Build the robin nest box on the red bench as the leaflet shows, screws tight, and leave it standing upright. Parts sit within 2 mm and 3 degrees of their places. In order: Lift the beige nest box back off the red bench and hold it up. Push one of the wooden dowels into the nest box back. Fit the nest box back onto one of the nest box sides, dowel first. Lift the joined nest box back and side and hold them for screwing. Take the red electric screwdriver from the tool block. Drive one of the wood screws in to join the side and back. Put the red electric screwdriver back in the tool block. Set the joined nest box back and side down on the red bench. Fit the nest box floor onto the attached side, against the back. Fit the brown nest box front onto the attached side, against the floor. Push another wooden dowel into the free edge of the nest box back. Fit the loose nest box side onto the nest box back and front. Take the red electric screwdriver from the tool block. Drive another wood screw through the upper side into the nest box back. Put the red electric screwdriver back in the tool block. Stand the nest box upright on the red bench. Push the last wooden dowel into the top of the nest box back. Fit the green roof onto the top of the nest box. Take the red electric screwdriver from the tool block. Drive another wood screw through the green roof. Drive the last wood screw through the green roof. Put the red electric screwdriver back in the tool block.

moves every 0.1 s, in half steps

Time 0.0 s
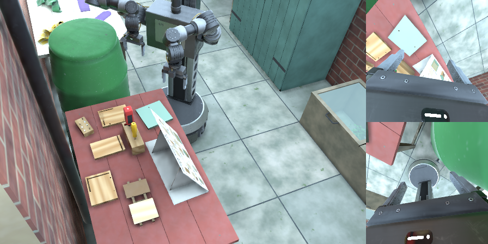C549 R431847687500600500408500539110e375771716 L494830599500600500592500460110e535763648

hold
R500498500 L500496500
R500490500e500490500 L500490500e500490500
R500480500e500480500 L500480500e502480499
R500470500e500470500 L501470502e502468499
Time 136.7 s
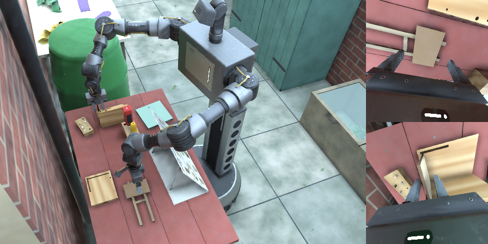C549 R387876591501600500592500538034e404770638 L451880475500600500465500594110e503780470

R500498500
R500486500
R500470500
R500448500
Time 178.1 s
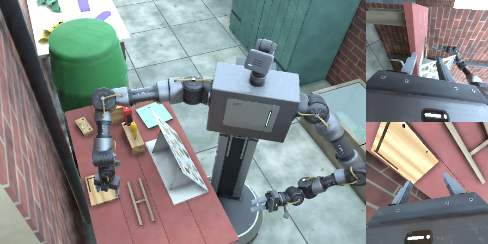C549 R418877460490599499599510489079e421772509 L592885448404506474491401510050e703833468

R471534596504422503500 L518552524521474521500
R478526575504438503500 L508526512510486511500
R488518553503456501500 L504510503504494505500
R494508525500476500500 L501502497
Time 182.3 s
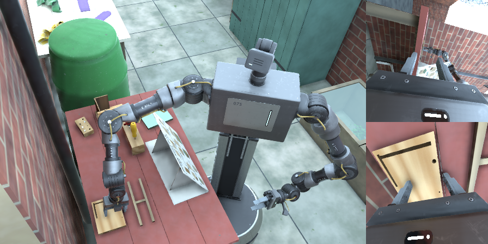C549 R429895439487599495593514535080e428784488 L595892452407500462500400500050e698841479

R536516418
R536516418
R536518418
R537518420
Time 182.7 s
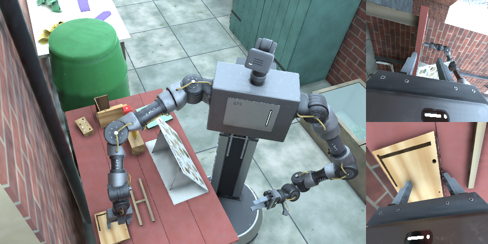C549 R435895424487599495593514534080e436787475 L595892452407500462500400500050e698841479

R537518420
R537518420
R536518418
R537518420
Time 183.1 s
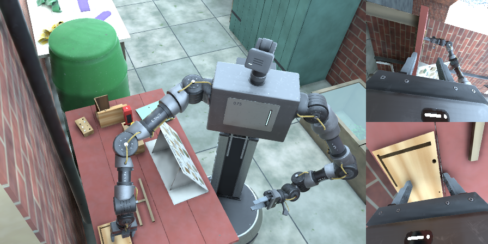C549 R441895409487599495593514534080e446790462 L595892452407500462500400500050e698841479

R540518421
R547518431
R559518443
R569518458
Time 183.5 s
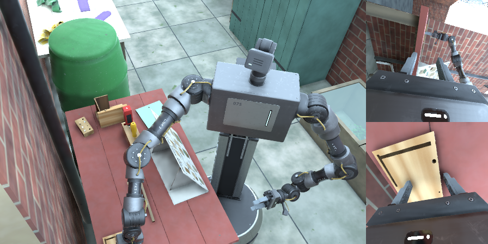C549 R450895396486599495593514534080e459792451 L595892452407500462500400500050e698841479

R580518473
R585518488
R588516502
R587516516
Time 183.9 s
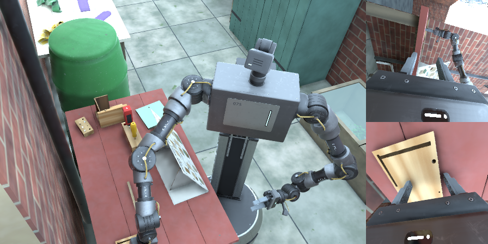C549 R465895394486599494592515535080e465793447 L595892452407500462500400500050e698841479

R584516526
R583516534
R582516536
R582516536
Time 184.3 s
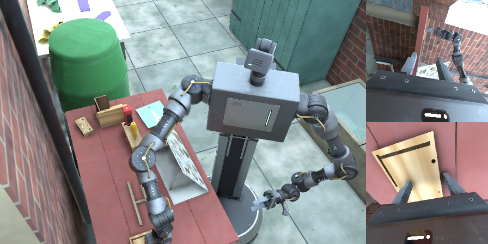C549 R481895399486599494592515535080e465793447 L595892452407500462500400500050e698841479

R583516538
R583516538
R583516538
R582516536
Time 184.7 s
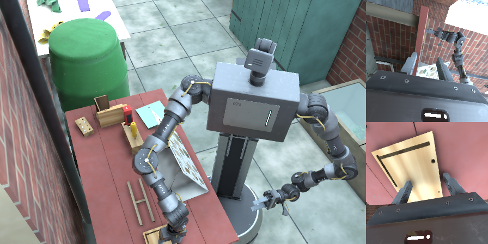C549 R496895406486599494592515535080e468795446 L595892452407500462500400500050e698841479

R583516538
R583516538
R583516538
R580514537
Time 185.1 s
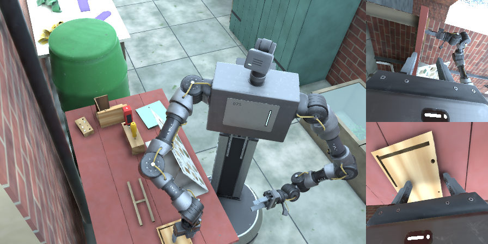C549 R511895412486599494592515535080e474798443 L594892452407500462500400500050e698841479

R580514537
R582514536
R582514536
R583514538
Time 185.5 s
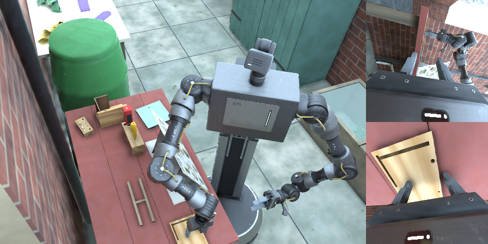C549 R526895418487599494592515536080e483800440 L594892452407500462500400500050e698841479

R580514537
R582514536
R582514536
R583514538
